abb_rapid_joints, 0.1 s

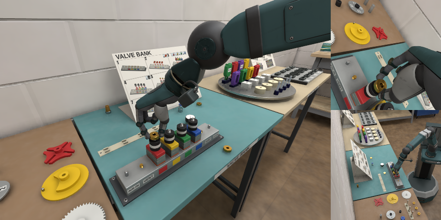R joints 38 23 85 35 -1, 567 -373 122, -1 -1 -100, 80 -60 0, 4, tips 5 33 125, 25 59 125, 7 45 70. Torso joints 472. Base. Camera 600 -55 360, -17 -86 -47, -98 21 -2
MoveAbsJ [37.7,23.0,84.8,35.2,-0.8], vmax, fine, tool0;
g_MoveTo 4.0;
Set_thumb [4.7,32.7,124.5];
Set_index [25.5,58.7,125.2];
Set_middle [6.5,44.7,69.6];
Set_torso [472.1];
Set_base [0.0,0.0,0.0];

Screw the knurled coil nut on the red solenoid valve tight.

MoveAbsJ [37.6,23.0,84.9,35.2,-0.7], vmax, fine, tool0;
g_MoveTo 0.0;
Set_thumb [15.7,38.7,122.5];
Set_index [19.5,53.7,122.2];
Set_middle [6.5,44.7,68.8];
Set_base [-0.1,0.0,0.0];
